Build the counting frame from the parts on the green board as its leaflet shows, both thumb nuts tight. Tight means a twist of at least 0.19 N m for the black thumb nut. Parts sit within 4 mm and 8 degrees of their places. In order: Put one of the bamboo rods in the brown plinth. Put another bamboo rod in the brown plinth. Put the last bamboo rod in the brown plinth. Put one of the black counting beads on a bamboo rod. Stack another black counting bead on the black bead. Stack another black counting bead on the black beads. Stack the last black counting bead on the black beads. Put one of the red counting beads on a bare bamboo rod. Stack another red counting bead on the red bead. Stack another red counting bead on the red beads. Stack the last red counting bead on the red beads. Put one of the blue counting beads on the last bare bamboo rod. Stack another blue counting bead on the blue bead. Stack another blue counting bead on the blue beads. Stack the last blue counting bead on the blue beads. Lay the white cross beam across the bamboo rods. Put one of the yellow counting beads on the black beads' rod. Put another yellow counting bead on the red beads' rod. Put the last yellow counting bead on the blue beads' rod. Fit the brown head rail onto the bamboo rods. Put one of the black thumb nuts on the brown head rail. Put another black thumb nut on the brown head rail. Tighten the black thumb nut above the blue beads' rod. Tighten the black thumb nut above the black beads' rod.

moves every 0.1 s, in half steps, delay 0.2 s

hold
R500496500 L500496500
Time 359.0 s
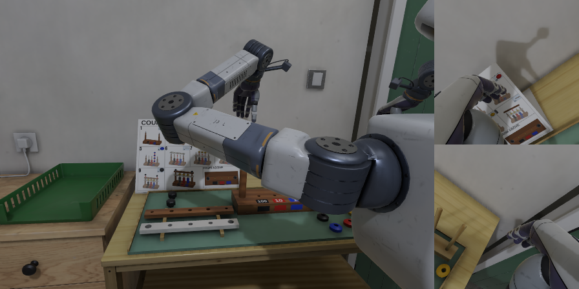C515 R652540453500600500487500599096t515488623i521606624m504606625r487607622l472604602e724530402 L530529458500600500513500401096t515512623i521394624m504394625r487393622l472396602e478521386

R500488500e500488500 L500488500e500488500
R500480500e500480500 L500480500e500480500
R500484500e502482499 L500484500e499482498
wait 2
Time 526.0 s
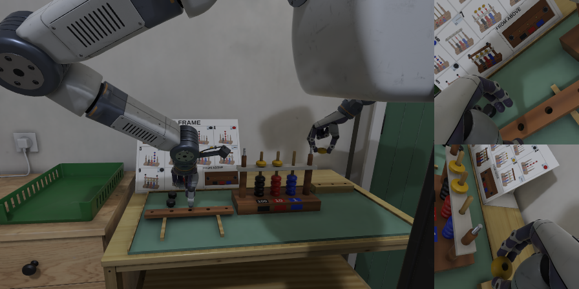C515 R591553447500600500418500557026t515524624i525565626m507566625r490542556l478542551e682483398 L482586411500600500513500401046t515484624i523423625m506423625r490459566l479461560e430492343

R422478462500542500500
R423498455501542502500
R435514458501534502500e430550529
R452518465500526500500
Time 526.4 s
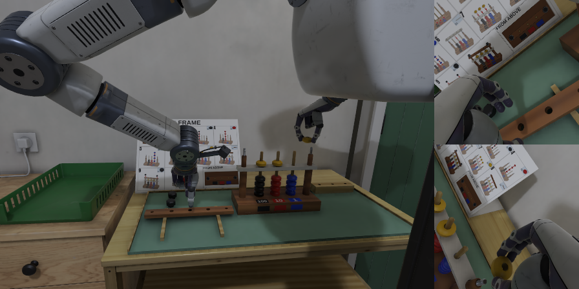C515 R574544441500600500441500580026t515524624i525565626m507566625r490542556l478542551e669492407 L482586411500600500513500401046t515484624i523423625m506423625r490459566l479461560e430492343

R475514481
hold
R500502500
R500500500500500500500
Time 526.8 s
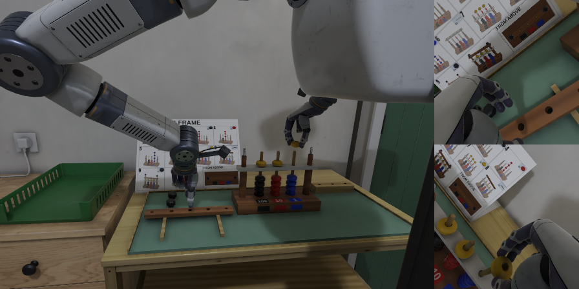C515 R565547435500600500454500589026t515524624i525565626m507566625r490542556l478542551e661498410 L482586411500600500513500401046t515484624i523423625m506423625r490459566l479461560e430492343

R500500500
R500504500
R499510503
R499518503
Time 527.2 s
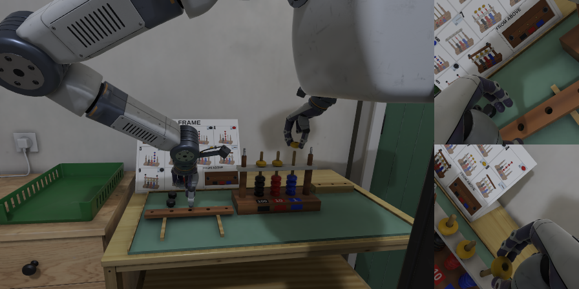C515 R565547435500600500454500589026t515524624i525565626m507566625r490542556l478542551e661498410 L482586411500600500513500401046t515484624i523423625m506423625r490459566l479461560e430492343

R501522502
R500530500
R499544498
R499552498
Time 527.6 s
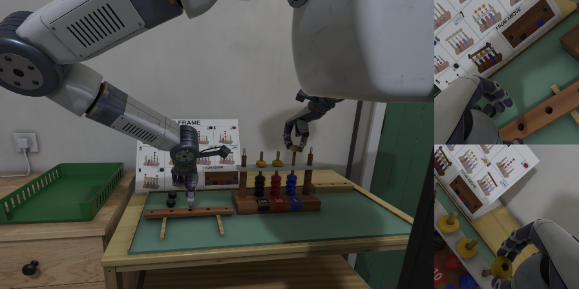C515 R565551435500600500454500589026t515524624i525565626m507566625r490542556l478542551e661500409 L482586411500600500513500401046t515484624i523423625m506423625r490459566l479461560e430492343

R500552500
R501540502t501507499i499496499m500497499e497510493
R500522500t500501500i500499500m500499500
R500508500t500498500i500502500m500502500
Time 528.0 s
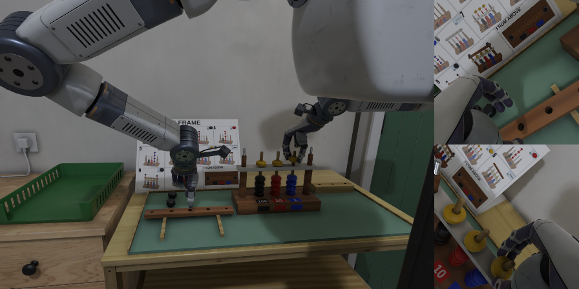C515 R565561435500600500454500589026t515524624i525565626m507567625r490542556l478542551e660504406 L482586411500600500513500401046t515484624i523423625m506423625r490459566l479461560e430492343

Rt500496500i500504500m500505500
Rt500491500i500513500m500510500r500499502l500499502
Rt500493500i499511500r500497503l500498504
Rt500497500r500499506l500499503
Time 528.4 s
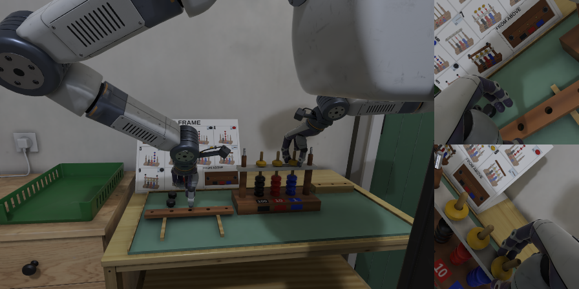C515 R565562435500600500453500589033t515521625i525568626m507570625r490542556l478542551e660504406 L482586411500600500513500401046t515484624i523423625m506423625r490459566l479461560e430492343

R500500500t500501500i499501500r500500504l501498503
Rr500500503l501498503 L500504500
Rr500500502l501499503 L500522500
Rr500500502 L501540502t500499500
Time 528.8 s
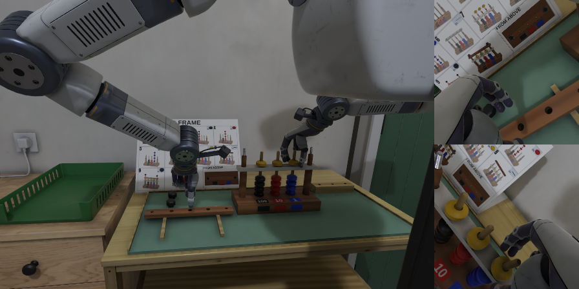C515 R565562435500600500454500589046t515516625i524577626m507577625r490540562l479539556e660504406 L482586411500600500513500401046t515484624i523423625m506423625r490459566l479461560e430492343

Rr500500502 L501550502t500493499i500502500m500502500l500500499
Rr500500502l500500501 L500546500t500495500i500504500m500504500l500501500
Rr500500502l500500501 L500530500t500496500i500504500m500504500
L500512500t500497500i500504500m500504500
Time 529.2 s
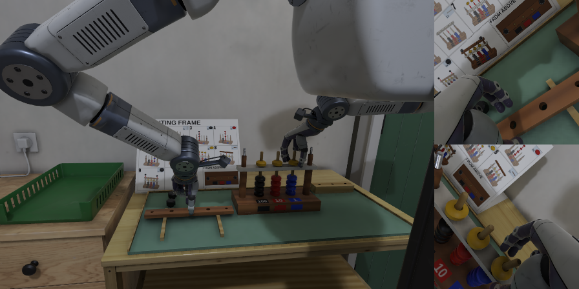C515 R565562435500600500454500589045t515517625i524577626m507577625r490540564l479539558e660504406 L482593411500600500513500401042t515481624i523424625m506424625r490459566l478461559e432496344

Lt500497500i500504500m500504500l501500500
Lt500497500i500504500m500504500
Lt500497500i500504500m500504500
Lt500497500i500504500m500504500
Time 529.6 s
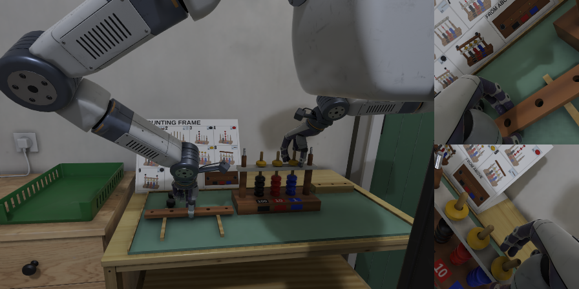C515 R565562435500600500454500589045t515517625i524577626m507577625r490540566l478539559e660504406 L482596411500600500513500401032t515477624i523430625m506430625r490459566l479461560e433498344

Lt499500500i501500500m500499500
Lt500492498i500503499m500503499r500500499l500499499
Lt501483495i499507498m500507497r500500497l500500497
Lt502478493i499510497m500510496
Lt502480494i499510497r500500497l501500497
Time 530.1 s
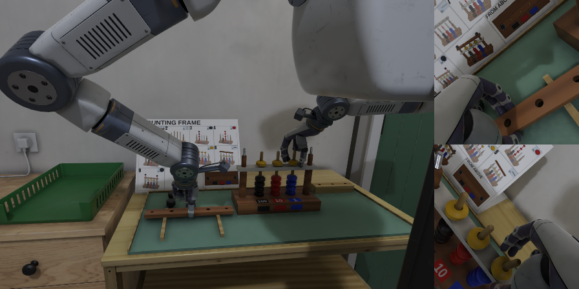C515 R565562435500600500454500589045t515517625i524577626m507577625r490540566l478539559e660504406 L482596411500600500513500401028t515474624i524432625m506431625r490459565l479461558e433498344

R505484502 L500484500t502480494i499511497m499511496r500500497
R514458502500498500500 L500454500m499511497l501499498
R538446506500488500500 L500424500r500500497l500500498
R572456512500474500500 L504402500m500510497l500500498
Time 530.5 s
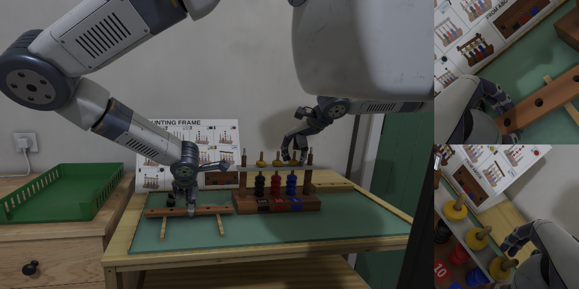C515 R566558436500600500453500588045t515517625i524577626m507577625r490540566l478539559e661502406 L482592411500600500514500401027t515474624i524432625m506432625r490459561l479461555e432496344

R597472517500464500500 L508394503
R612484519500458500500 L516392506r500499497l500499498e480448496
R616488515498456501500 L526394507
R616488510498458501500 L537400511
